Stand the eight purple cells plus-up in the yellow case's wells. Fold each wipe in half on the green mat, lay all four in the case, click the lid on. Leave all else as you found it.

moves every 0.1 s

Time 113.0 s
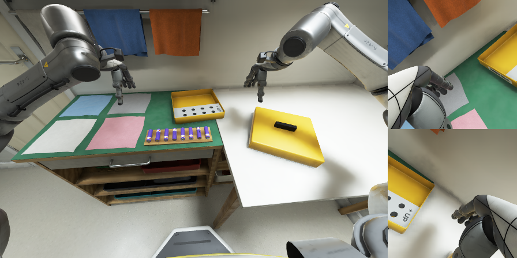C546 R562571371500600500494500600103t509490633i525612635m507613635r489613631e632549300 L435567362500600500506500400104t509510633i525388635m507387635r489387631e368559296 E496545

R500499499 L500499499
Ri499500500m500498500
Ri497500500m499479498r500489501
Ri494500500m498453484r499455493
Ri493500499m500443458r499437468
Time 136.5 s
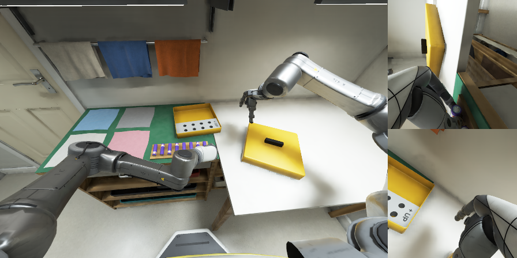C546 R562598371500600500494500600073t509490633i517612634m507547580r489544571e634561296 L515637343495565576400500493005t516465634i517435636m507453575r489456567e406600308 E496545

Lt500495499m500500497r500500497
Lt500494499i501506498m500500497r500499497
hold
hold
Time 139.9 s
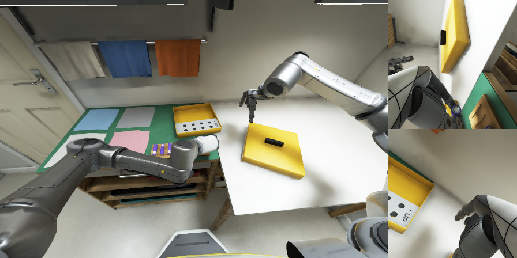C546 R562598371500600500494500600073t509490633i517612634m507547580r489544571e634561296 L515626345495573569403513479005t516466634i517435635m507453572r489455563e406598310 E496545

L500483506492488487500
L500483506492488487500
L500483507492488487500
L499484507493488488500
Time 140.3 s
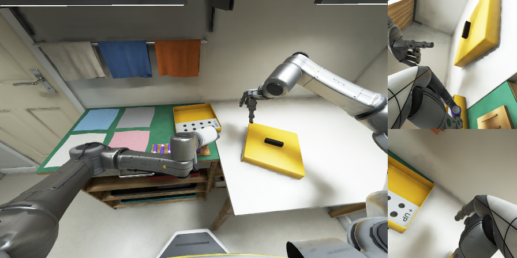C546 R562598371500600500494500600073t509490633i517612634m507547580r489544571e634561296 L516620348498581558412527460005t516466634i517435635m507453572r489455563e408601308 E496545

L499485507493488488500
L500487509492488487500
L501490512492488487500
L501492514493488488500
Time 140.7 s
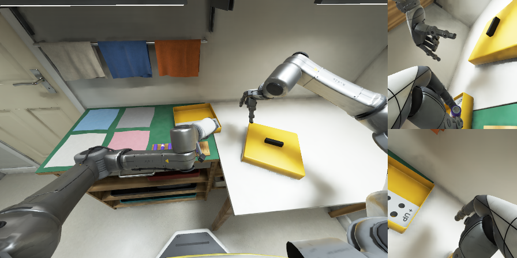C546 R562598371500600500494500600073t509490633i517612634m507547580r489544571e634561296 L516615352504588548426535442005t516466634i517435635m507453572r489455563e411606306 E496545

L501493515493488488500e509508498
L501494516492488488500i501505499m500499499r500499499
L501494516492488487500
L502495516493488487500t501493498i501506498
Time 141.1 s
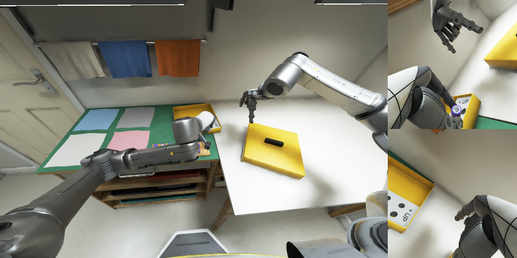C546 R562598371500600500494500600073t509490633i517612634m507547580r489544571e634561296 L518613359513591538444539426006t516465634i517435636m507452571r489454562e416609305 E496545

L501495516493488488500
L501495515493488488500
L501495515492488487500m500500499
L501495515492488487500
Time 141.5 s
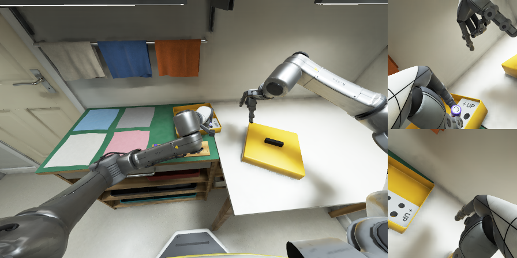C546 R562598371500600500494500600073t509490633i517612634m507547580r489544571e634561296 L519612366524592530465537414005t516465634i517435635m507452570r489454562e421614304 E496545

L501495516493488488500t501494499i500506499
L501495516493488488500t501493498i501507498
L501494515493488488500t501494498i501507498e515504499
L500495515492488487500i501506498e514502500
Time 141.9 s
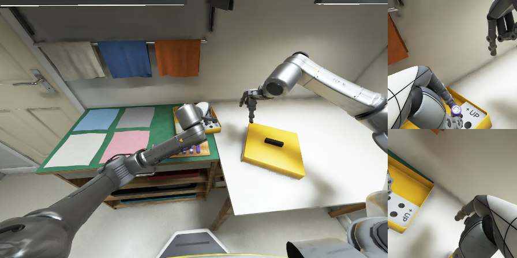C546 R562598371500600500494500600073t509490633i517612634m507547580r489544571e634561296 L520610372535590525487531406006t516465634i517435635m507452570r489454562e428616303 E496545

L500495515492488487500e510498504
L501496515492488488500e506493507
L501495515493488488500e503490509
L501496516493488488500e502489509
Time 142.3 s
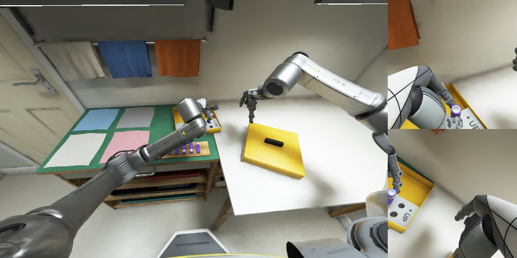C546 R562598371500600500494500600073t509490633i517612634m507547580r489544571e634561296 L521609379547586521508520402005t516465634i517435635m507452570r489454562e431614305 E496545

L500499517492488487500t501493498i501507498e502490509
L500504519492488487500t501491498i501509498m500500499r500499499e502491507
L500509521492488488500t501490497i501510497e502492506
L499512519494490490500t501489497i501512496m500500499e501493505
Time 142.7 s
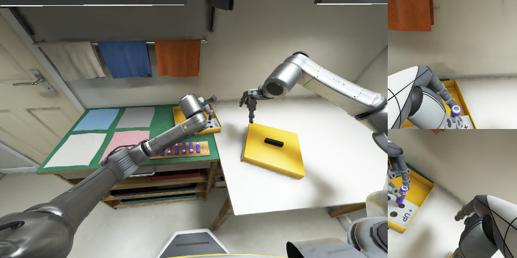C546 R562598371500600500494500600073t509490633i517612634m507547580r489544571e634561296 L522611388558579520527505404005t516465634i517435636m507452569r489453561e432610308 E496545

L499514514496493492500t502487496i502513495m500500499r500500499e502499502
L499513507498496496500t501487496e503503498
L499510502t502489497i502511497e503504497
L499505499t501493498i501506498e502502498
